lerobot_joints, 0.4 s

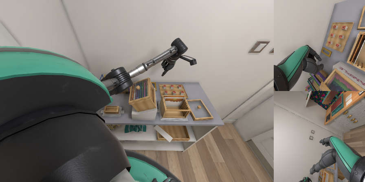R joints -2 39 48 122 -93 69 -98, 418 -384 556, 52 86 3, 82 -48 -32, 96, tips 15 -12 123, 21 106 124, 4 106 125, -13 107 122, -28 104 102. L joints 52 27 -33 71 18 -97 22, 579 321 256, -34 24 -91, -92 -29 27, 3, tips 15 -34 124, 15 -61 126, 7 -43 74, -10 -40 66, -22 -39 59. Torso joints 450. Base. Head 45 46. Camera 58 56 670, 49 49 -72, 71 -71 0
{"right_j1.pos": -2.1, "right_j2.pos": 39.4, "right_j3.pos": 48.0, "right_j4.pos": 122.3, "right_j5.pos": -92.8, "right_j6.pos": 69.5, "right_j7.pos": -97.5, "right_grip.pos": 100, "right_thumb_x.pos": 14.9, "right_thumb_y.pos": -12.0, "right_thumb_z.pos": 123.1, "right_index_x.pos": 21.1, "right_index_y.pos": 105.6, "right_index_z.pos": 124.2, "right_middle_x.pos": 3.9, "right_middle_y.pos": 106.3, "right_middle_z.pos": 125.3, "right_ring_x.pos": -12.5, "right_ring_y.pos": 106.7, "right_ring_z.pos": 121.6, "right_little_x.pos": -28.1, "right_little_y.pos": 104.4, "right_little_z.pos": 102.2, "left_j1.pos": 51.8, "left_j2.pos": 27.2, "left_j3.pos": -32.8, "left_j4.pos": 70.7, "left_j5.pos": 18.0, "left_j6.pos": -96.6, "left_j7.pos": 21.6, "left_grip.pos": 3, "left_thumb_x.pos": 14.8, "left_thumb_y.pos": -33.7, "left_thumb_z.pos": 124.3, "left_index_x.pos": 15.4, "left_index_y.pos": -60.5, "left_index_z.pos": 125.7, "left_middle_x.pos": 6.5, "left_middle_y.pos": -43.3, "left_middle_z.pos": 74.3, "left_ring_x.pos": -9.6, "left_ring_y.pos": -40.3, "left_ring_z.pos": 65.9, "left_little_x.pos": -21.6, "left_little_y.pos": -38.7, "left_little_z.pos": 59.2, "t1.pos": 449.8, "forward.pos": 0.0, "left.pos": 0.0, "turn_left.pos": 0.0, "pan.pos": 45.0, "tilt.pos": 46.3}

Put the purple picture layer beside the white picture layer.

{"right_j1.pos": -2.2, "right_j2.pos": 39.3, "right_j3.pos": 48.0, "right_j4.pos": 122.2, "right_j5.pos": -92.8, "right_j6.pos": 69.5, "right_j7.pos": -97.6, "right_grip.pos": 100, "right_thumb_x.pos": 14.9, "right_thumb_y.pos": -12.0, "right_thumb_z.pos": 123.1, "right_index_x.pos": 21.1, "right_index_y.pos": 105.6, "right_index_z.pos": 124.3, "right_middle_x.pos": 3.9, "right_middle_y.pos": 106.3, "right_middle_z.pos": 125.3, "right_ring_x.pos": -12.6, "right_ring_y.pos": 106.7, "right_ring_z.pos": 121.6, "right_little_x.pos": -28.2, "right_little_y.pos": 104.3, "right_little_z.pos": 102.2, "left_j1.pos": 47.4, "left_j2.pos": 40.6, "left_j3.pos": -19.6, "left_j4.pos": 71.5, "left_j5.pos": 39.0, "left_j6.pos": -85.0, "left_j7.pos": -13.3, "left_grip.pos": 4, "left_thumb_x.pos": 14.9, "left_thumb_y.pos": -34.1, "left_thumb_z.pos": 124.3, "left_index_x.pos": 15.3, "left_index_y.pos": -60.4, "left_index_z.pos": 125.7, "left_middle_x.pos": 5.7, "left_middle_y.pos": -43.5, "left_middle_z.pos": 73.6, "left_ring_x.pos": -9.7, "left_ring_y.pos": -40.2, "left_ring_z.pos": 66.2, "left_little_x.pos": -21.4, "left_little_y.pos": -38.7, "left_little_z.pos": 59.3, "t1.pos": 450.4, "forward.pos": 0.0, "left.pos": 0.0, "turn_left.pos": 0.0, "pan.pos": 45.0, "tilt.pos": 46.3}
